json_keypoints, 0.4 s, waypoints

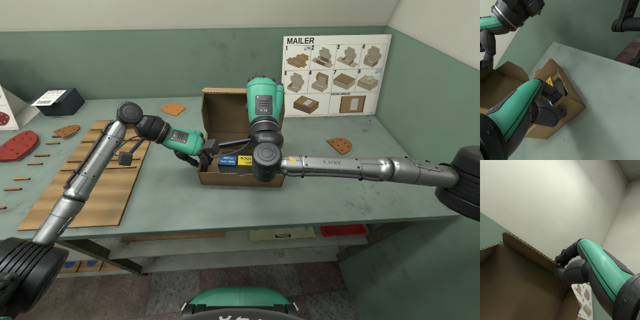R 555 -37 245, 90 -2 -43, 43 -1 90, 0, tips 15 42 124, 25 56 127, 7 56 126, -9 40 57, -21 40 52. L 472 117 59, 13 -19 -97, 14 98 -18, 3, tips 16 -40 123, 23 -58 125, 6 -58 124, -10 -43 56, -22 -42 51. Base. Head 0 43. Camera 127 0 487, 65 0 -76, 0 -100 0
{"right": {"points": [446.4, -34.0, 296.8, 550.2, -36.8, 235.9, 558.8, -37.0, 253.9], "thumb": [14.9, 42.3, 124.2], "index": [24.7, 55.8, 126.8], "middle": [6.7, 55.7, 125.5], "ring": [-9.5, 40.3, 57.3], "little": [-21.2, 40.1, 51.8]}, "left": {"points": [456.4, 140.5, 175.7, 473.1, 128.6, 56.9, 470.0, 106.2, 61.0], "thumb": [16.0, -39.9, 123.5], "index": [22.9, -58.4, 124.8], "middle": [5.9, -57.5, 124.1], "ring": [-10.4, -42.7, 55.8], "little": [-22.0, -42.2, 50.8]}, "base": [0.0, 0.0, 0.000], "head": [0.000, 0.758]}

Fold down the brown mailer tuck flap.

{"right": {"points": [442.7, -33.1, 267.4, 551.9, -36.4, 216.8, 558.8, -36.4, 235.5], "thumb": [15.2, 46.2, 122.7], "index": [23.0, 50.1, 125.1], "middle": [6.2, 51.1, 123.4], "ring": [-10.5, 41.3, 56.3], "little": [-21.6, 42.0, 51.1]}, "left": {"points": [457.5, 140.0, 168.1, 473.0, 127.2, 49.4, 470.2, 107.1, 53.0], "thumb": [17.0, -74.0, 105.4], "index": [19.4, -35.4, 113.8], "middle": [4.9, -39.5, 114.1], "ring": [-10.2, -42.6, 55.9], "little": [-21.3, -41.3, 51.4]}, "base": [-0.1, 0.1, 0.000]}
